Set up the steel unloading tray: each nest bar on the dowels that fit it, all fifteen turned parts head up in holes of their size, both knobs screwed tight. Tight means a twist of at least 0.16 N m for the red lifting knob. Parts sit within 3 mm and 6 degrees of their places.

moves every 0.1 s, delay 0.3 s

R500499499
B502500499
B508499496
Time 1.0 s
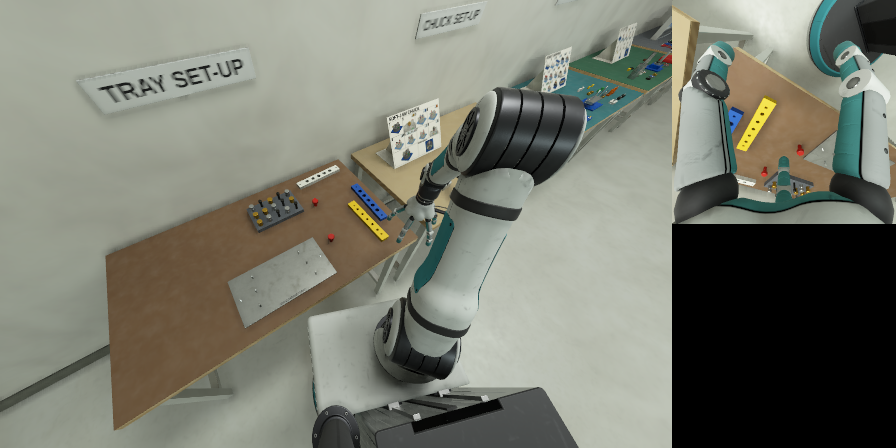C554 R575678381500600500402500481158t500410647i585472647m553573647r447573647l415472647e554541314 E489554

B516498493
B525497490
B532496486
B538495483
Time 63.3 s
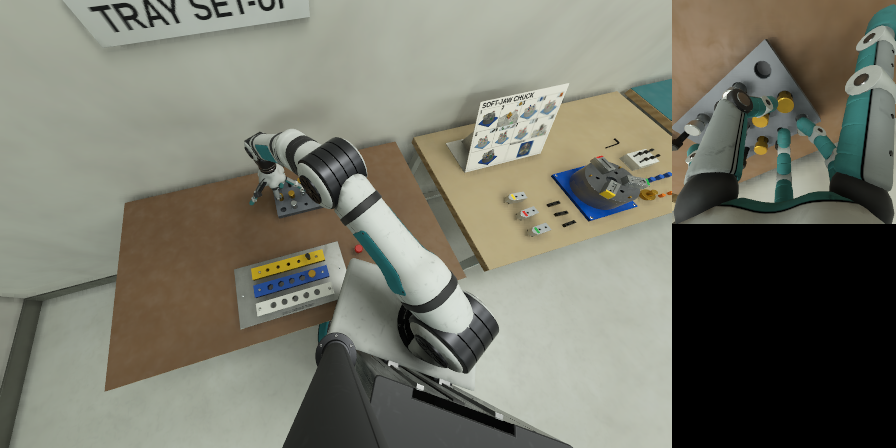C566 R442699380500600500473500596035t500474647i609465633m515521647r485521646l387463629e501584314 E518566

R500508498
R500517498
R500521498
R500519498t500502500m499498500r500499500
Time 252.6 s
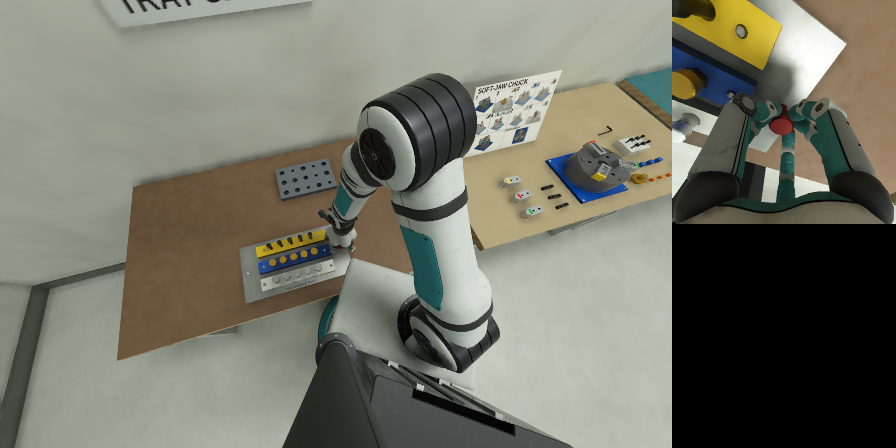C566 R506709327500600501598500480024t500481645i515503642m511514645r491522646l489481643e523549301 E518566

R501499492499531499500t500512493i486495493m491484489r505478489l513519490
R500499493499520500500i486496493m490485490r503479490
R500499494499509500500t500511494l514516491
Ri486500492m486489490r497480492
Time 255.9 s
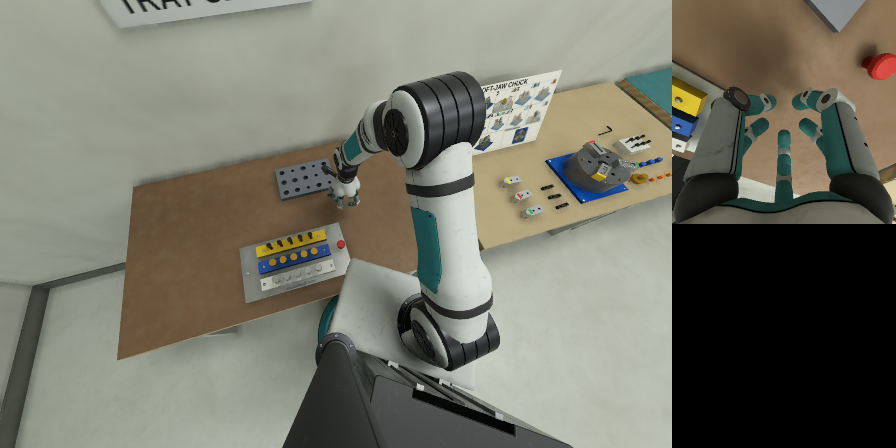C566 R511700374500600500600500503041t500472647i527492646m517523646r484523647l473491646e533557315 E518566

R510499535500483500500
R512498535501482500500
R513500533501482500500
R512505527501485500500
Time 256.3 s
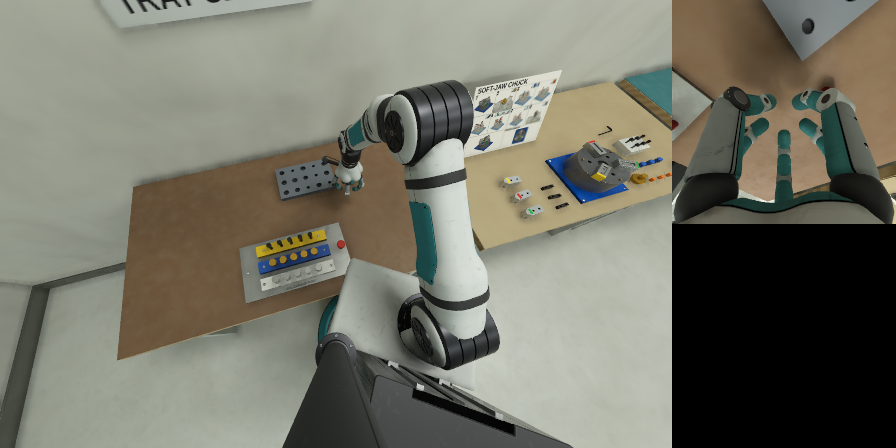C566 R514700388500600499597500526041t500472647i527492646m517523646r484523647l473491646e534562320 E518566

R510509520501489500500
R506506510
hold
R500498499
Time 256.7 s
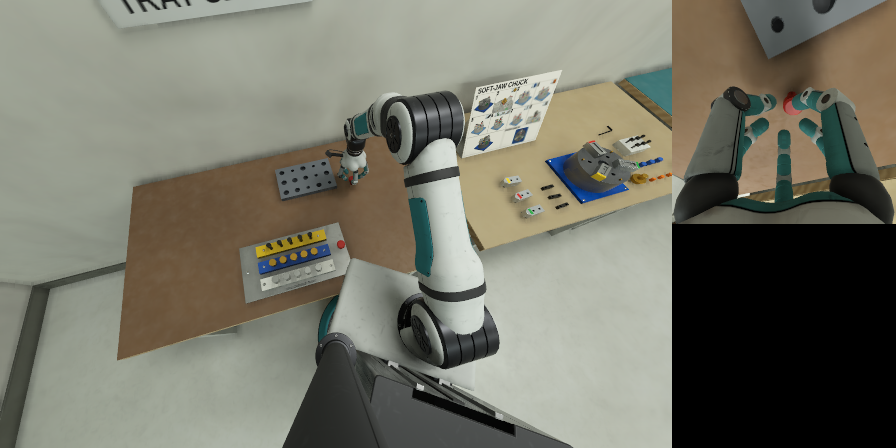C566 R519701401500600500587500549041t500472647i527492646m517523646r484523647l473491646e537570326 E518566

R500498499500500500500
hold
hold
R501508499
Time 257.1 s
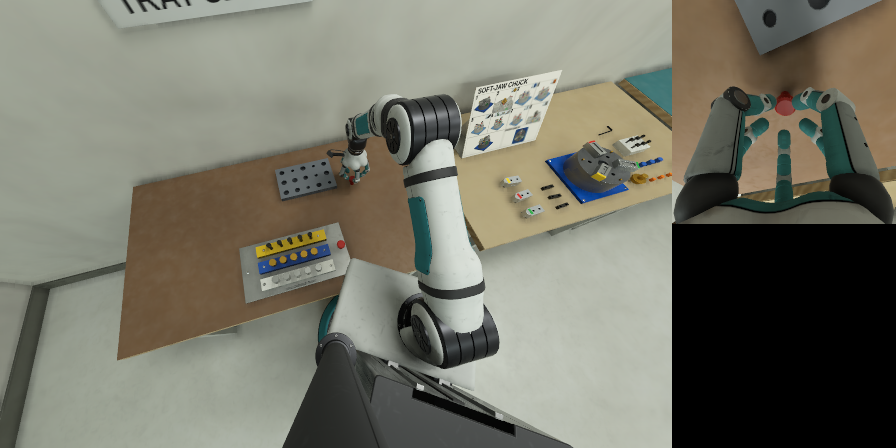C566 R520703403500600500586500551041t500472647i527492646m517523646r484523647l473491646e538573328 E518566

R501516499
R501518499
R501515500t500502500i499500500m499499500r501498500l501501500
R501509499t500505500i496501500m498496500r503496500l504502500
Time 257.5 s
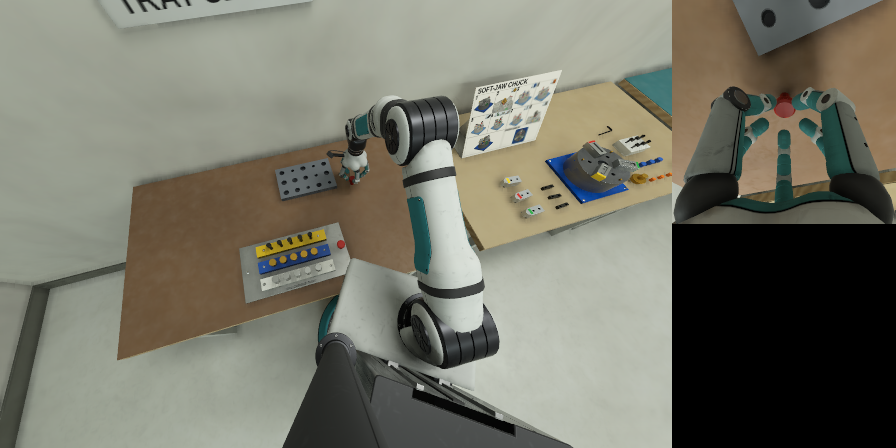C566 R520705403500600500586500551041t500472647i527492646m517523646r484523647l473491646e537574328 E518566

R500502499t500505500m498496500r503496500
R500500498t500505500i496501500m497496500r503496500l504501500
Rt500504500i496501500m497496500r503496500l505501500
R501500499i496501500l504501500
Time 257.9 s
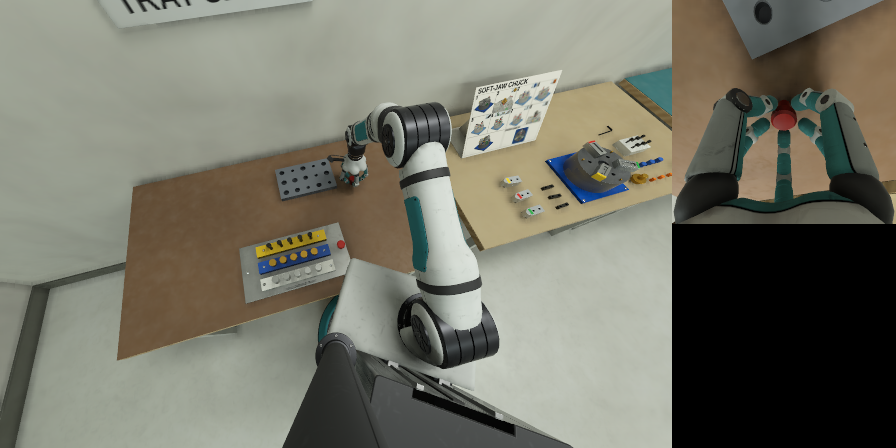C566 R520711403500600500586500551034t500476647i525492646m515521646r486520647l476492646e537578330 E518566

R501500499t500504498i495501498m496495498r504494497l505502498
Rt500513493i484505491m489485490r511484489l516506490
R500498499500499500500t500520488i476508484m484479483r516478482l525508483
R500488498500498500500t500517490i479507487m486481486r514480485l521507487
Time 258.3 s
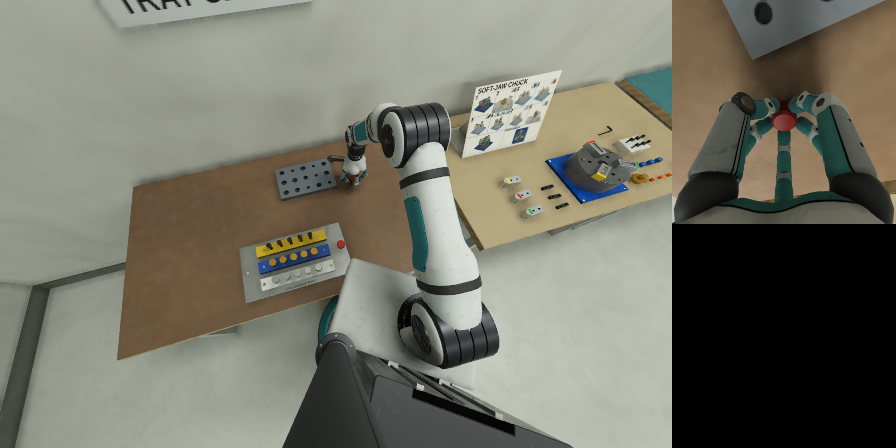C566 R520711404500600500586500551028t500478647i522493647m513518647r487518647l479493647e537578331 E518566

R500478497501496500500t500517490i479507487m486481486
R498473495501490500500t500518489i477507485m485480484r515479484l522508486
R495472493500484500500t500519489i476507485m485479484r516478483l523508485
R491474490499482500500
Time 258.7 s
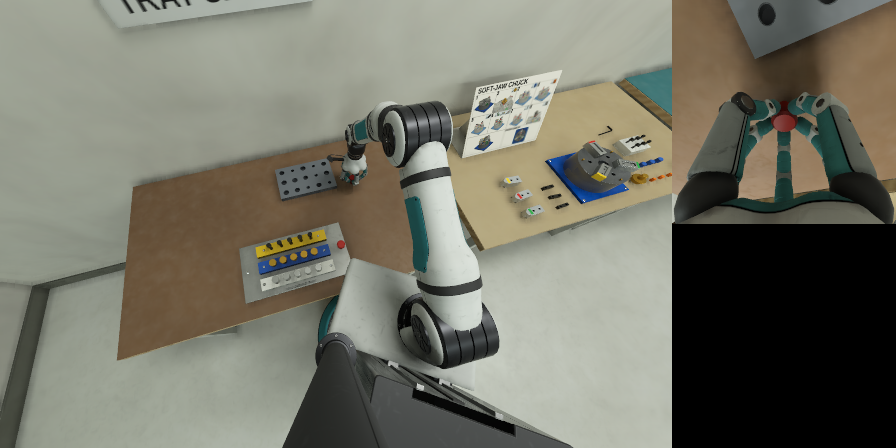C566 R520708403500600500585500553025t500479646i520494645m512517646r488516646l481493645e537577330 E518566

R488477487499482500500t500520488i475508484m484478483r517477482l525508484
R486480484500482500500m484478482
R484483482500482500500l524508484
R483487481500482500500i475507484
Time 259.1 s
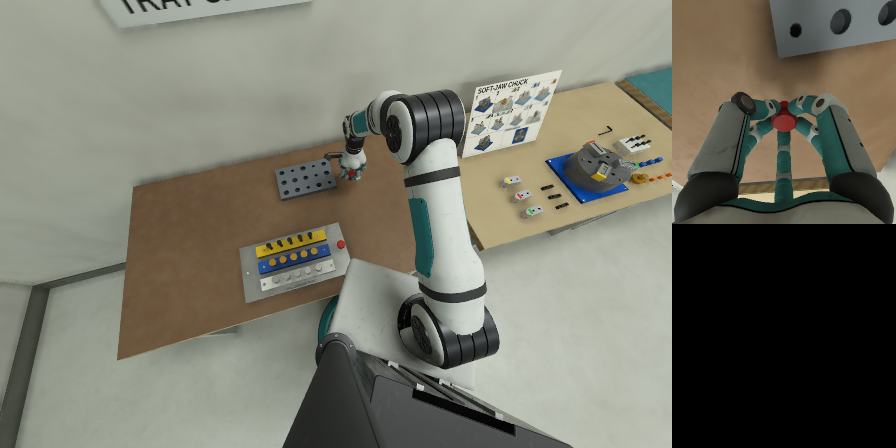C566 R517697400500600500571500571025t500479646i520494645m512517646r488516646l481493645e537569325 E518566

R482490480500481500500
R482492479500481500500
R481493479499482500500
R481495479499482500500
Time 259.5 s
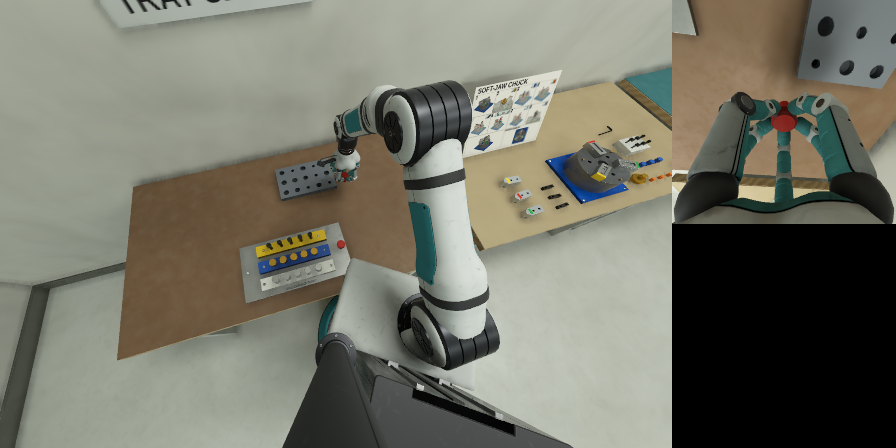C566 R510691393500600501549499587025t500479646i520494645m512517646r488516646l481493645e534562320 E518566

R481496478500482500500
R480497478500482501500
R480498479500482501500
R481499479500482500500
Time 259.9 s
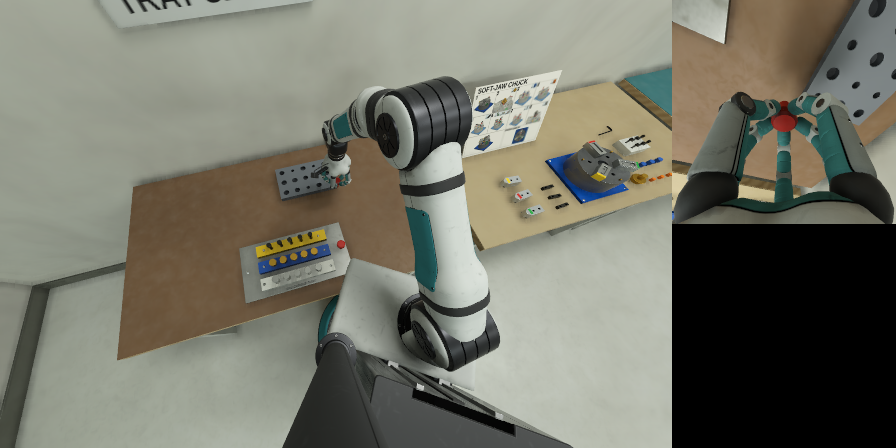C566 R501689384501600500522500597025t500479646i520494645m512517646r488516646l481493645e530558315 E518566

R481499478500482500500
R481499478499482500500
R481499479499482500500
R481499479500482500500
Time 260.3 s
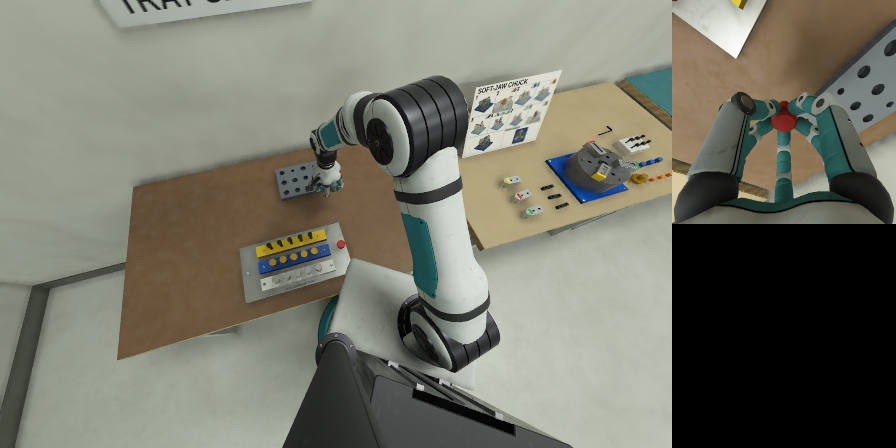C566 R491689374500600500491500600025t500479646i520494645m512517645r488516646l481493645e525555309 E518566

R481499478500482501500
R480499478500482501500
R481499479500482500500
R481498479500481500500
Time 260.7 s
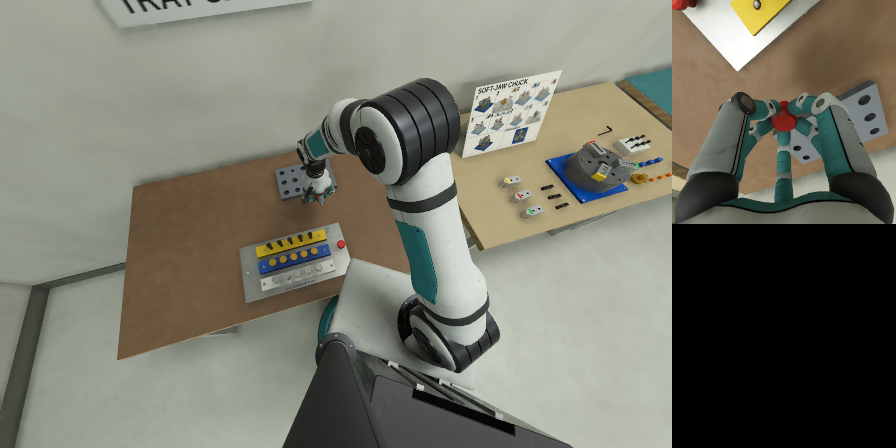C566 R484689366500600500468500595025t500479646i520494645m512517645r488516646l481493645e522553306 E518566

R480498479500481500500
R480499478500482500500
R481499478500482500500
R481499479500482501500t500521488i474506484m485477482
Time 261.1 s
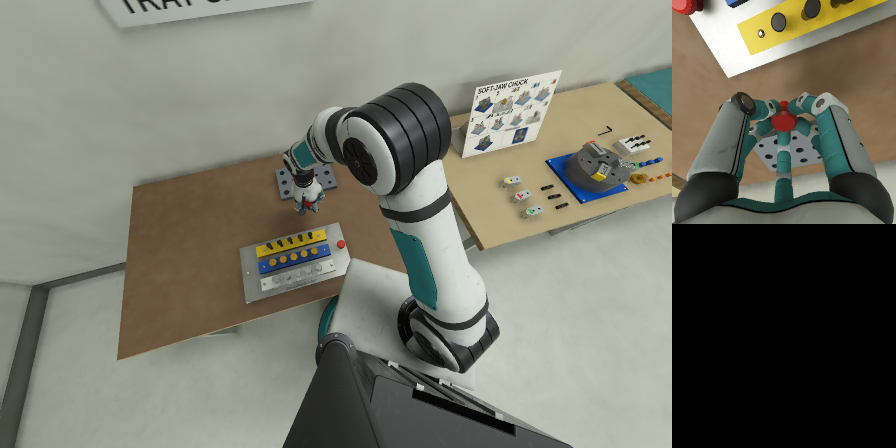C566 R475689358500600500443500582025t500479646i520494645m512517645r488516646l481493645e518552302 E518566

R481499479500482501500
R481499478499482500500
R481499478499482500500
R481499479500482500500
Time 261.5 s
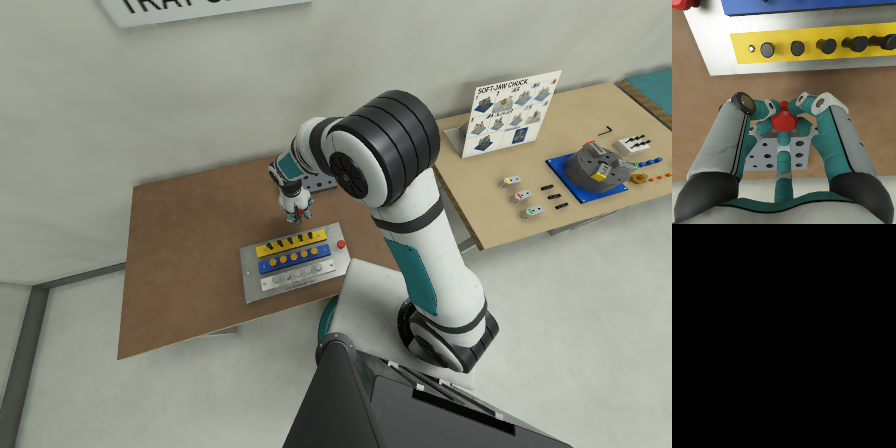C566 R466689349500600500422500563025t500479646i520493645m512517645r488516646l481494645e514551298 E518566

R481499479500482500500
R481499479500482500500t500520488i475507484m485478483r517478483l523508485
R481499479500482501500
R481499479500481501500t500518490i478506487m487480486r515481486l520506488
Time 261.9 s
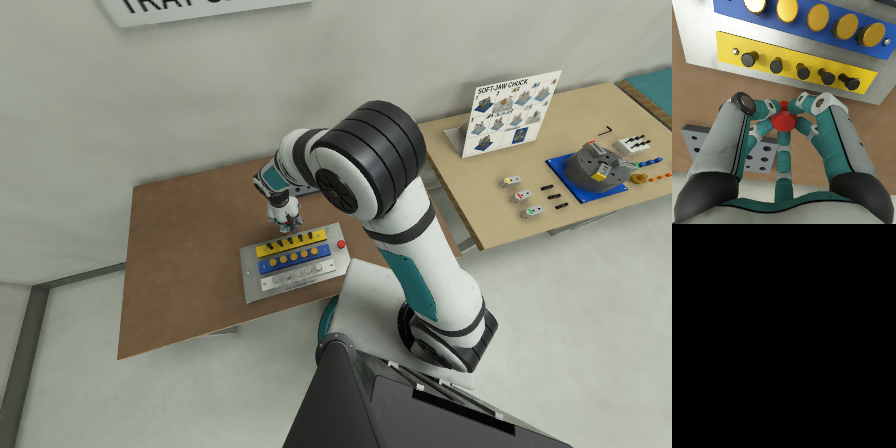C566 R456689339501600500407500536025t500479646i520493645m513517645r488516646l481494645e509552293 E518566

R481499479500481500500t500515492i483504490m489484489r512485489l515505491
R481499479500482500500
R481499479500482500500r512484489
R481499479500482501500i482504490l516505491
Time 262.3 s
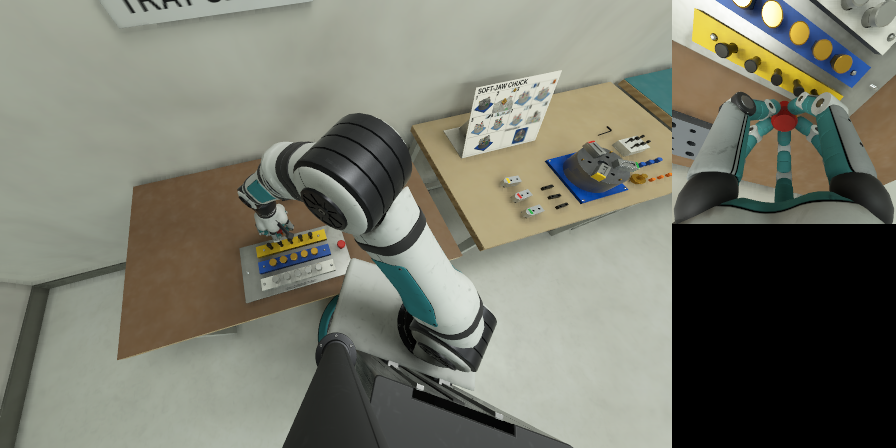C566 R449689331500600500401500512025t500479646i520493645m513517646r488517646l481494645e506552290 E518566

R481500479500482501500
R481500479500482500500
R481500479499482500500
R481501480499482500500
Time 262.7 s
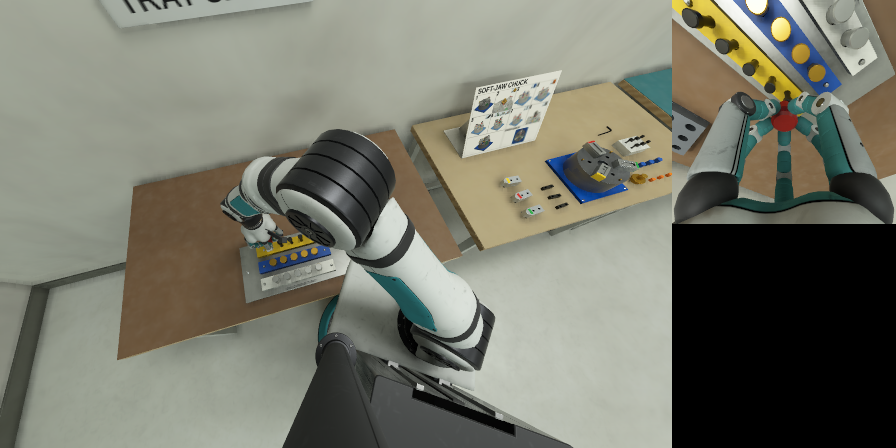C566 R440689322500600500401500485025t500479646i521493645m513517646r488517646l481494645e502553286 E518566

R481502480500482500500
R481504479500482501500
R482506480500482501500
R482507481500482500500
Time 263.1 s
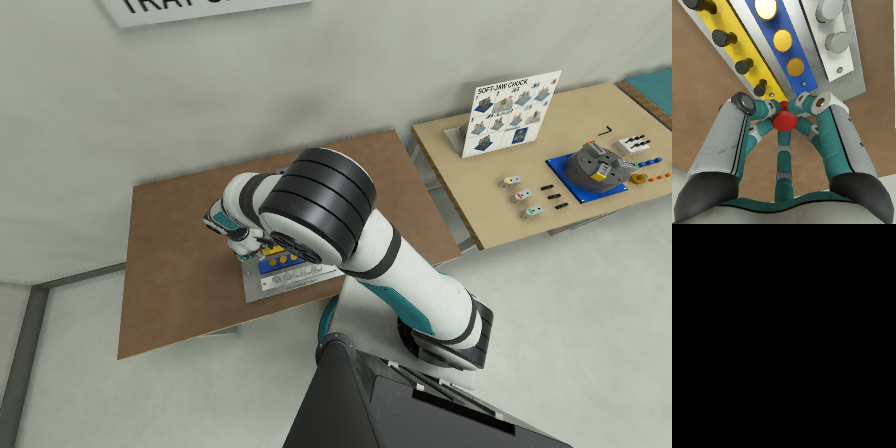C566 R431689314500600500409500459025t500479646i521493645m513517646r488517646l481494645e498555282 E518566

R483510481500481500500
R485514483500481501500
R487518485500482501500t500516491i481505490m487483488r512482488l517504491
R491521490500485500500i482505491m488484489r511484489l516504492
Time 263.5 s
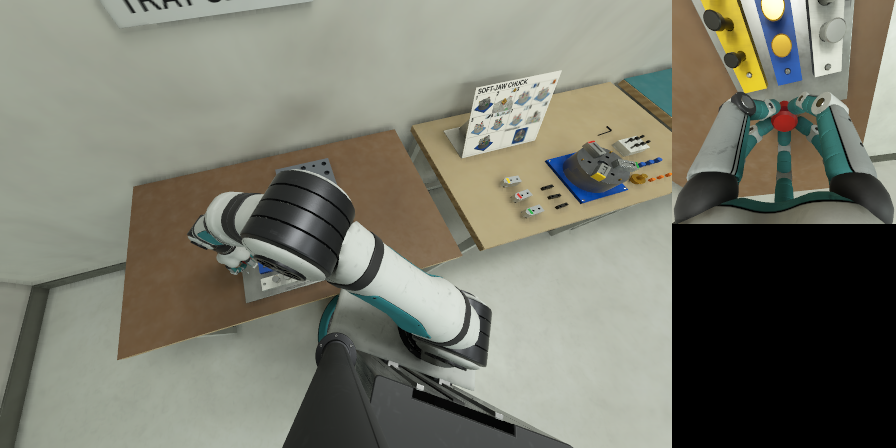C566 R422693304500600500426500432025t500479646i521493645m513517646r488517646l481494645e491560277 E518566

R495521495500488500500
R500513498i482505490r512484489
R501503499500498501500
hold
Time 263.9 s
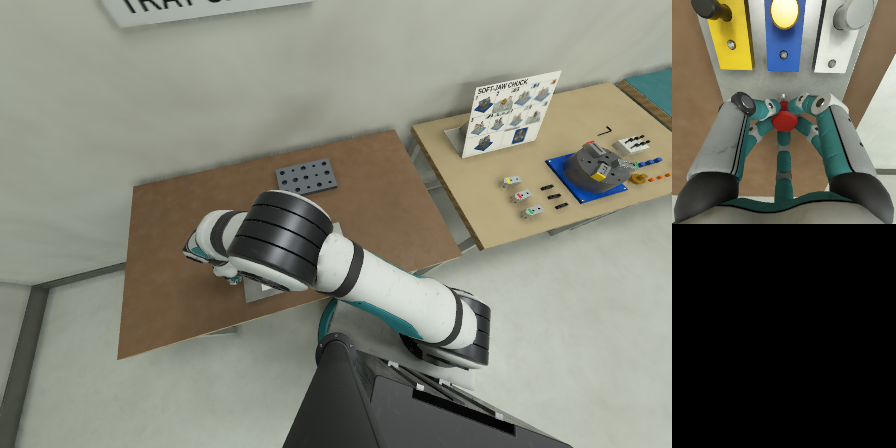C566 R418701300501600500443501418025t500479646i521493646m513517646r488516646l481493645e487565276 E518566

R501499500
hold
hold
R501499501
R502499502t500515492i483504491m490484490r512485490l515504492
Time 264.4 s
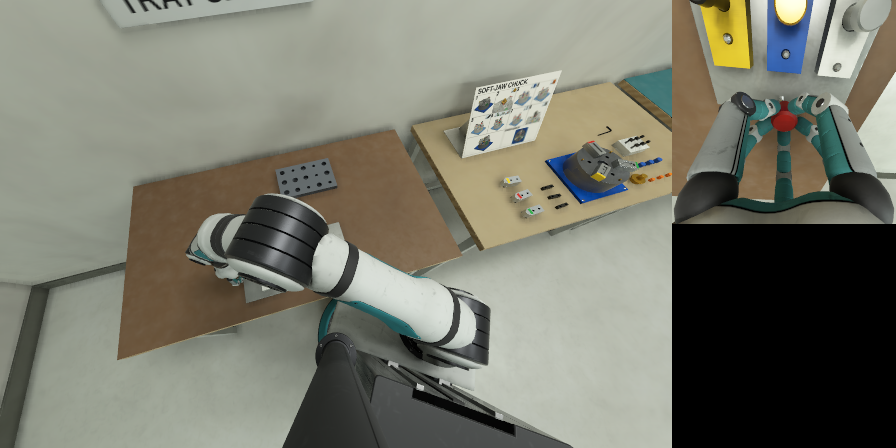C566 R417704299500600500446500416025t500479646i520493646m512517646r488516646l481493646e485567276 E518566

hold
hold
hold
hold
R500500502
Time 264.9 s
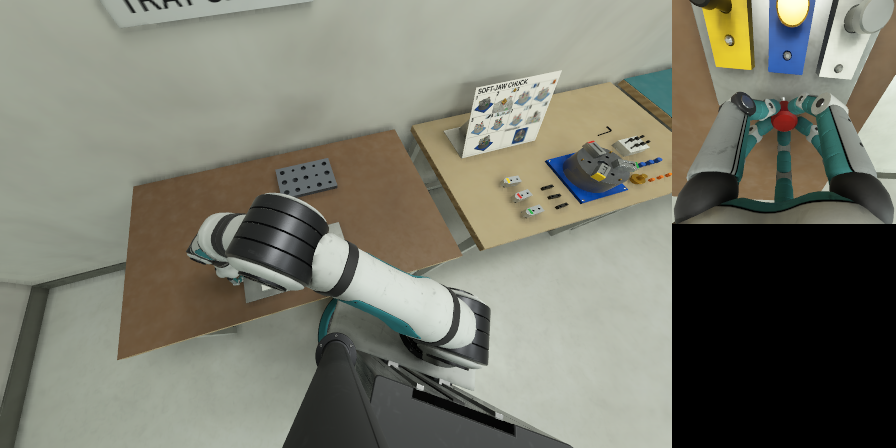C566 R418704300500600500446500416026t500479646i521493646m513517646r488517646l481493646e485567277 E518566

R500502503
R501503502
R502504500
R502504499
R501504499
R501504500
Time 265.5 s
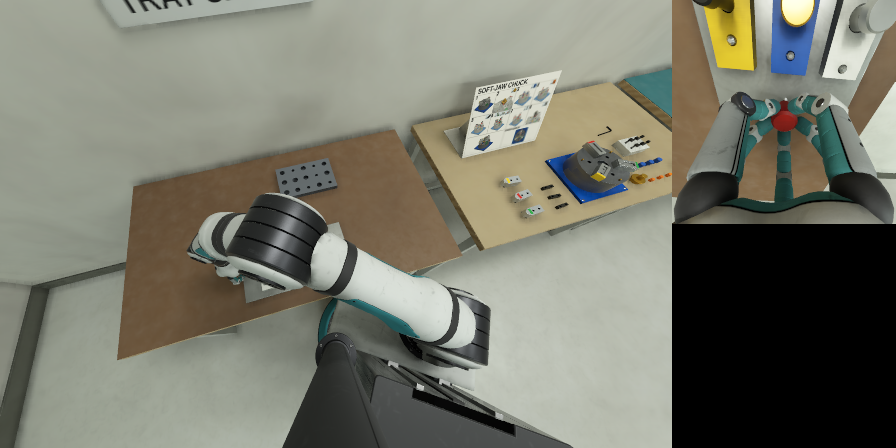C566 R417705301500600500446500416026t500479646i521493646m513517646r488517646l481493646e485569277 E518566

R501505500
R501504500
R501503500
Rt500516491i482504490m489483488r512483489l516504491
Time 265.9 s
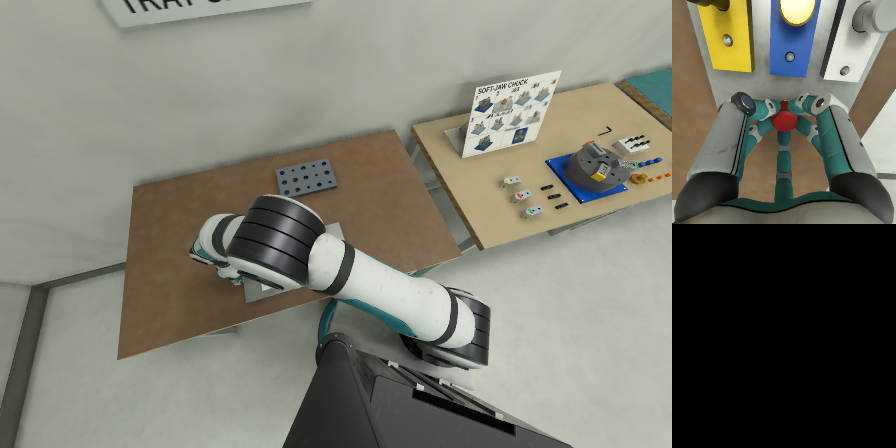C566 R417707300500600500446500416026t500479646i521493646m513517646r488517646l481493646e484570278 E518566

Rt500518490i479505488m487481486r513481486l519505489
Rt500519488i477506486m486479484r515479484l521506487
Rt500521487i476506484m485478483r516478483l522506486
R502500500500506500500i475506484
R502500500500517500500t500522487i474507483m484476481r517477482l524507485
R502500500500531500500t500522486m483476480r517476480l525507484
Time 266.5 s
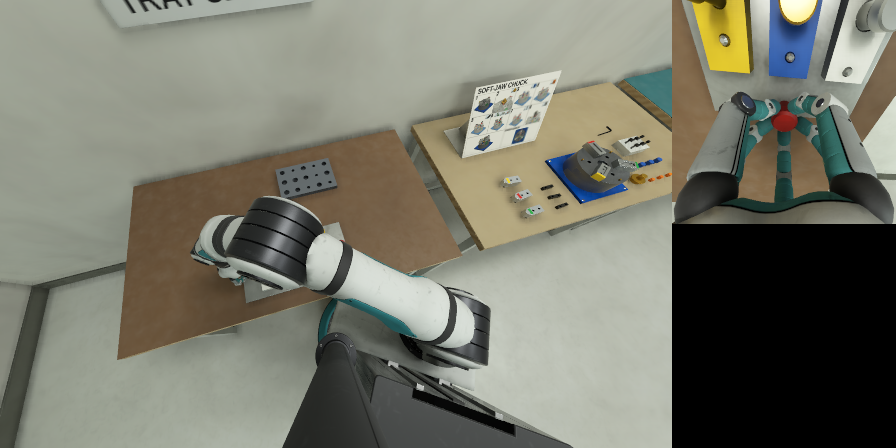C566 R417708300500600500446500416025t500479646i520493645m513517645r488516646l481493645e483571278 E518566

R502500500500543500500
R501500500500549500500i473507483r517476481
R501500500500550500500i473507482
R501500500500551500500
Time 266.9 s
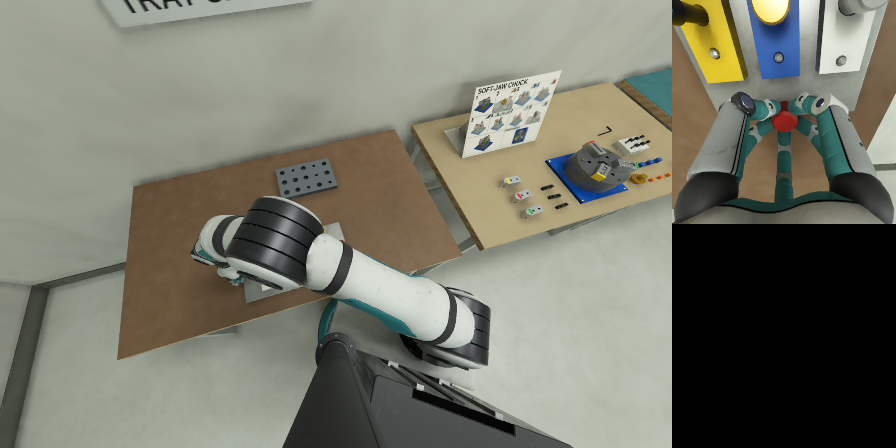C566 R417708300500600500426500432025t500480646i520493645m513517645r488517646l481494645e484570278 E518566

R501500500500551500500t500523486m483475480r517475480l526507484
R501500501500551500500
R501500501500551501500
R501500500500551501500
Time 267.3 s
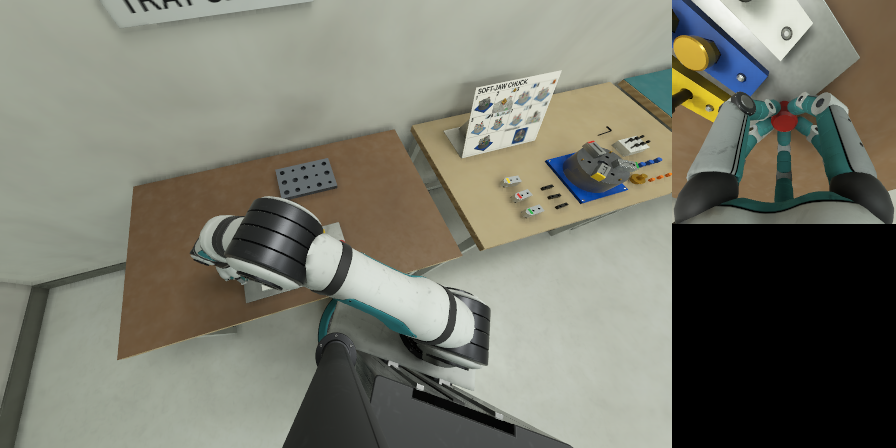C566 R417708300500600500401500510025t500479646i520493645m513517645r488516646l481493645e483571278 E518566

R501500500500551500500
R501500500500552500500
R501500500500552500500
R501500501500551501500m483476481r517476481l525507484
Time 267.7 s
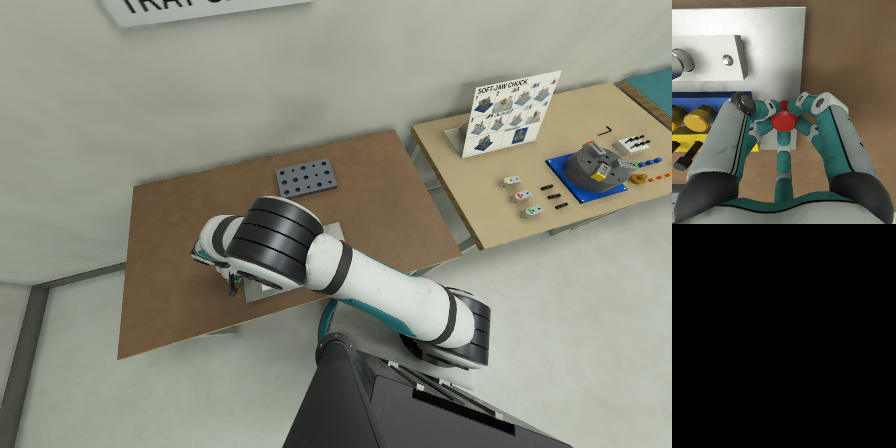C566 R417708300500600500428500570025t500479646i520493645m513517645r488516646l481493645e483571278 E518566

R501500501501551501500
R501500501501551500500
R501500501500551500500
R501500501500551500500
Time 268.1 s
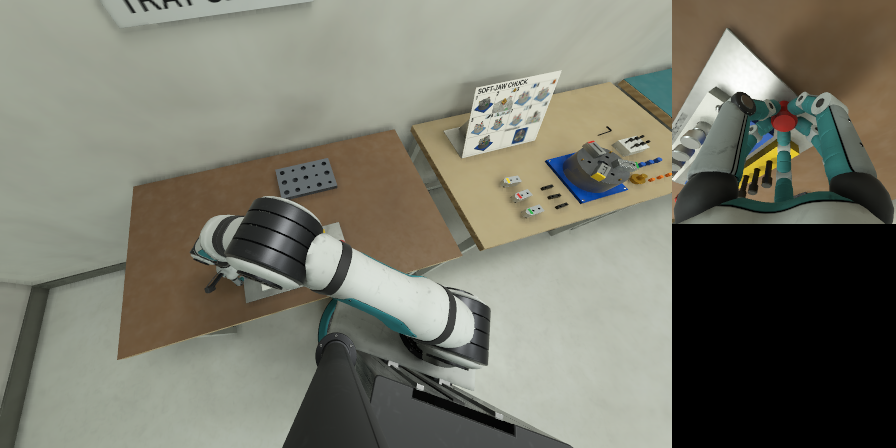C566 R417708300500600500497500600025t500479646i520493645m513516645r488516646l481493645e483571278 E518566

R501500501500551500500
R501500501501551500500t500512494i486504493m491487492r509487492l513504493
R501500501501551500500t500499500i499500500m500499500r500499500l501500500
R501501501500546500500i501500500m501500500r500501500l499500500
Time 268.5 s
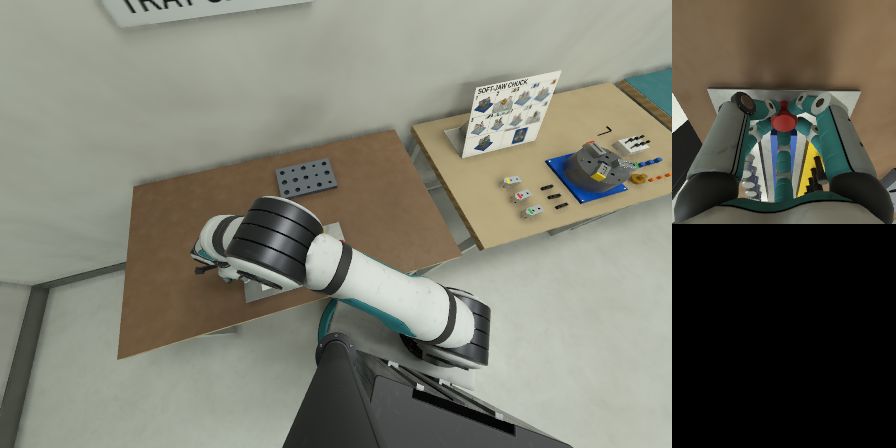C566 R417708300501600500574500567025t500479646i520493645m512517645r488516646l481493645e483571278 E518566

R501501501500537500500m500500499
R501501501501523500500t500500499i501500499m500500499r500500499
R501500500501506500500t500499500i501500500m500501500l500499500
R501499500500486501500t500497499i503499500m502504500r498502499l498498499
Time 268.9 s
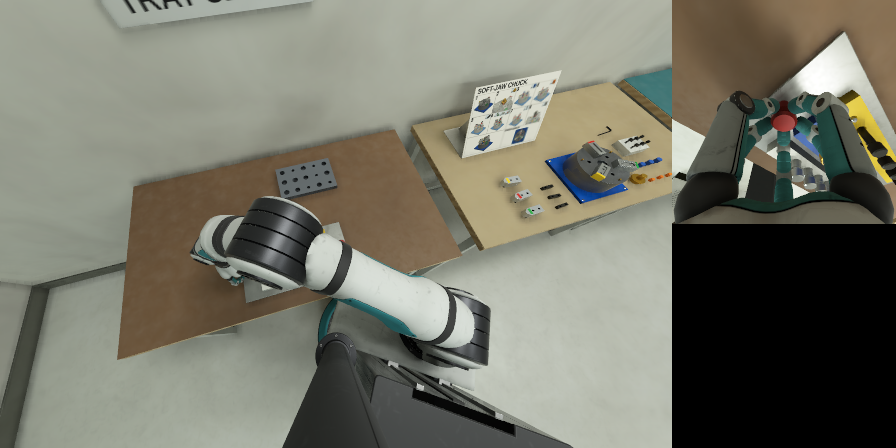C566 R417708300501600500600499502029t500477646i522493646m514518646r487518646l478493646e483571278 E518566

R501499500500465501500t500497500
R501499500500453500500m501502500r498502500
R501499500500450500500r498502501
R501499500500449500500t500499501i501500501m501501501l498500501
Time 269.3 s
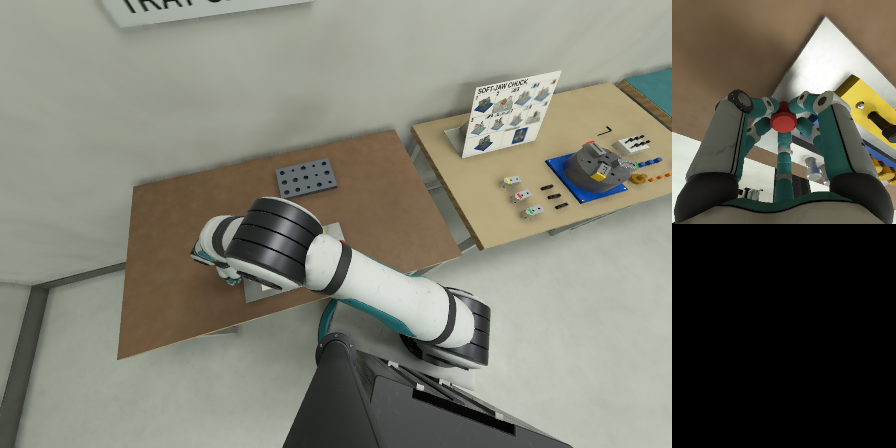C566 R417709300500600500600500498031t500476646i523492645m514519645r486519646l477492646e483571278 E518566

R501498500500449500500i502500501r499502501
R501498500500449500500t500499500m501501501l498500501
R502499500500449500500t500499500
R502499500500449500500m500501500
